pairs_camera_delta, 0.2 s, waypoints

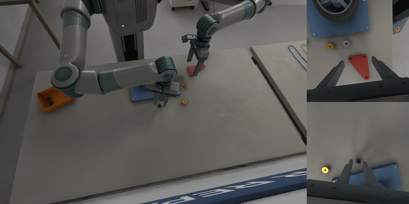R 35 3 781, -3 47 88, -97 -22 9, 36. L 221 -201 885, -2 47 88, -20 -87 45, 96. Base. Camera 1508, 2 -47 -88

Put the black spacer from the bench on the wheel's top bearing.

R: position x=-1 y=+1 z=+0 rotation rx=+0.1 ry=+0.0 rz=+0.0 | L: position x=+0 y=+1 z=+0 rotation rx=+0.0 ry=-0.1 rz=+0.0 | base forward=+0 left=+0 turn_left=+0.0
